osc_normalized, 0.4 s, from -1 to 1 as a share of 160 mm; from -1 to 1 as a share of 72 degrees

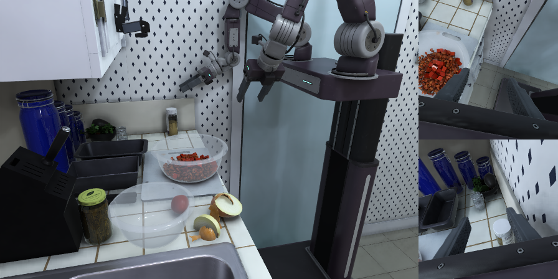R 539 -322 235, 88 0 -47, -2 -100 -4, 65. L 365 97 285, 12 -56 -82, -99 -11 -6, 67. Camera 704 1006 528, -20 -90 -38, -98 21 0

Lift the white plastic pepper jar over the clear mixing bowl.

[-0.009, -0.095, -0.573, -0.020, 0.030, -0.033, -0.17, 0.254, -0.065, -0.012, 0.211, -0.067, -0.070, -0.22]
